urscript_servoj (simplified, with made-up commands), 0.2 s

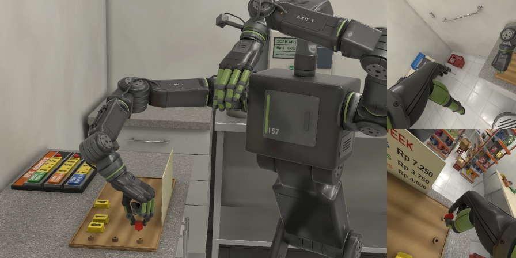R joints 93 40 -110 68 137 -80 -101, 496 -221 65, -1 0 -100, -47 88 0, 6, tips 15 30 124, 16 59 125, 7 43 72, -10 40 64, -21 39 57. L joints 128 16 -83 95 92 -98 79, 427 -8 402, 0 0 -100, -100 0 0, 96, tips 15 12 123, 21 -106 124, 4 -106 125, -13 -107 122, -28 -104 102. Torso joints 442. Base. Camera 1495 594 671, -80 -53 -27, -56 83 3
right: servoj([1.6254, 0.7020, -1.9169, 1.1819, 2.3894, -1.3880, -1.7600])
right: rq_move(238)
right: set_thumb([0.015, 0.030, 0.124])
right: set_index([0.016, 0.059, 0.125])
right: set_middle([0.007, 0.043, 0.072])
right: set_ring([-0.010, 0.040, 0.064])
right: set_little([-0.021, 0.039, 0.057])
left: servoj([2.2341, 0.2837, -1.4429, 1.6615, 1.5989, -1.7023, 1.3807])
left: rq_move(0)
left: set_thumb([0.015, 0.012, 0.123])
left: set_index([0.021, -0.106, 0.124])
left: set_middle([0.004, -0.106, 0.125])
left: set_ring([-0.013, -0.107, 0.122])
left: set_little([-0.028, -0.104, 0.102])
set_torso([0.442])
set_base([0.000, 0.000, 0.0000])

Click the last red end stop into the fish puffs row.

right: servoj([1.6951, 0.8244, -1.9712, 1.3180, 2.4081, -1.3041, -1.6600])
right: rq_move(255)
right: set_thumb([0.016, 0.039, 0.121])
right: set_index([0.017, 0.051, 0.122])
right: set_middle([0.007, 0.043, 0.069])
right: set_ring([-0.010, 0.040, 0.061])
right: set_little([-0.020, 0.039, 0.055])
left: servoj([2.2424, 0.2789, -1.4382, 1.6465, 1.6049, -1.7091, 1.3714])
set_torso([0.436])
set_base([0.000, 0.000, 0.0003])
